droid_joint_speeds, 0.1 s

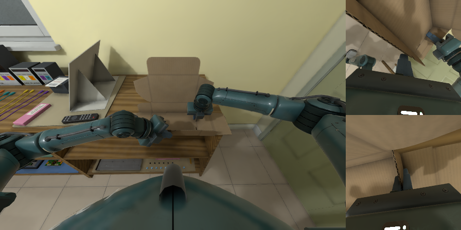R joints 78 32 -91 95 61 -75 67, 538 -121 818, 34 0 -94, 0 -100 0, 2. L joints 56 43 -73 129 50 -59 113, 391 18 863, 34 -58 -74, 36 -64 68, 0. Torso joints 332. Base. Head 0 45. Camera 108 0 1262, 71 0 -71, 0 -100 0

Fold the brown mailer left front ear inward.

[0.00, 0.00, 0.00, 0.00, 0.00, 0.00, 0.00, 1.00, 0.14, 0.74, 0.08, -0.31, 1.73, 0.30, -2.17, 1.00, -0.001, 0.000, 0.000, 0.00, 0.00, 0.00]
